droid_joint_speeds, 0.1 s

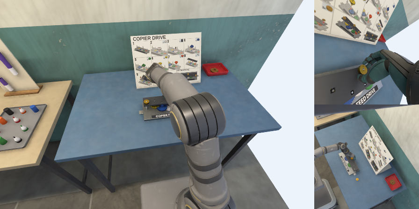R joints -26 20 -19 94 -33 53 79, 543 2 77, 0 1 -100, 60 -80 -1, 31, tips 13 18 104, 21 62 106, 5 61 105. Torso joints 441. Base. Head -9 47. Camera 18 146 573, 68 -11 -73, -16 -99 0

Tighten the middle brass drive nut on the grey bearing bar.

[0.99, -0.26, 0.63, 0.30, 1.27, -0.98, -2.85, 0.60, 0.000, 0.000, 0.000, -0.010, 0.003, -0.010, 0.010, 0.007, 0.000, -0.001, 0.000, 0.000, 0.00, 0.00, 0.00]
